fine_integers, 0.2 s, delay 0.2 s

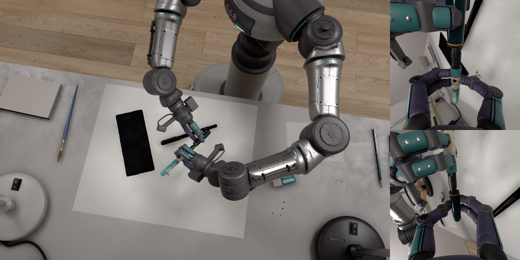R 375 195 827, -10 79 -61, 8 -60 -80, 6, tips 0 -8 95, 8 10 96, -8 10 97. L 438 201 822, 28 -77 -58, 1 60 -80, 6, tips 0 10 84, 8 -8 85, -8 -7 85. Camera 529 384 1624, -19 -26 -95, -81 58 0
37467,19477,82746,-22173,-1394,631,648,0,-814,9474,760,962,9644,-760,966,9662,43794,20065,82196,-1781,25748,-12836,594,0,974,8401,760,-786,8530,-760,-714,8540

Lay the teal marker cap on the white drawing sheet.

36139,19223,82681,-22176,-1397,621,0,0,1665,7688,760,-1359,8341,-760,-1267,8429,45140,20223,82224,-1739,25771,-12838,0,0,-534,7160,760,804,7306,-760,677,7681
